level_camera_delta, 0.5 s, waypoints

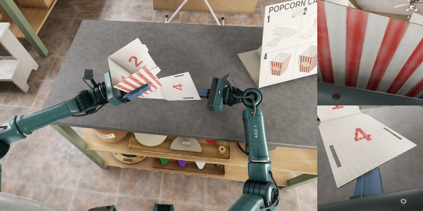R 92 652 432, -91 26 32, 28 -18 94, 0. L -73 499 403, 90 -36 24, 26 -1 -97, 100. Base. Camera 1556, -4 86 50, 100 4 0

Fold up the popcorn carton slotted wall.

R500500500500500500504 L515614504489500542495 B500500500
